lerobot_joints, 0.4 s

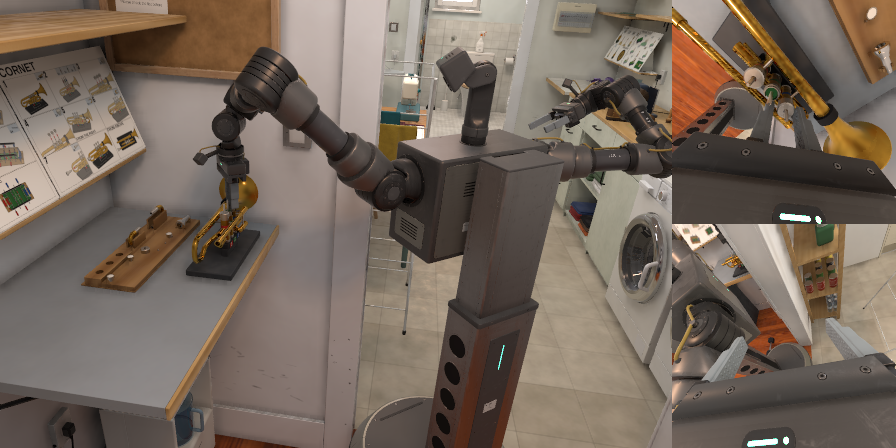R joints 88 124 -42 125 -61 77 -92, 196 -429 301, 32 81 -49, 87 -46 -18, 110. L joints 0 133 -10 118 -59 33 31, 341 542 150, 0 0 -100, 100 -5 0, 28. Torso joints 715. Base. Camera -888 944 699, 78 -46 -43, -49 -87 5
{"right_j1.pos": 87.7, "right_j2.pos": 123.8, "right_j3.pos": -42.0, "right_j4.pos": 124.8, "right_j5.pos": -60.8, "right_j6.pos": 77.0, "right_j7.pos": -92.3, "right_grip.pos": 100, "left_j1.pos": -0.2, "left_j2.pos": 133.4, "left_j3.pos": -9.9, "left_j4.pos": 117.8, "left_j5.pos": -58.8, "left_j6.pos": 33.1, "left_j7.pos": 30.7, "left_grip.pos": 25, "t1.pos": 715.1, "forward.pos": 0.0, "left.pos": 0.0, "turn_left.pos": 0.0}

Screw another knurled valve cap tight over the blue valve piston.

{"right_j1.pos": 87.8, "right_j2.pos": 123.8, "right_j3.pos": -42.0, "right_j4.pos": 124.8, "right_j5.pos": -60.7, "right_j6.pos": 77.0, "right_j7.pos": -92.1, "right_grip.pos": 100, "left_j1.pos": -0.1, "left_j2.pos": 131.3, "left_j3.pos": -7.5, "left_j4.pos": 117.3, "left_j5.pos": -62.4, "left_j6.pos": 32.7, "left_j7.pos": 67.6, "left_grip.pos": 25, "t1.pos": 715.1, "forward.pos": 0.0, "left.pos": 0.0, "turn_left.pos": 0.0}
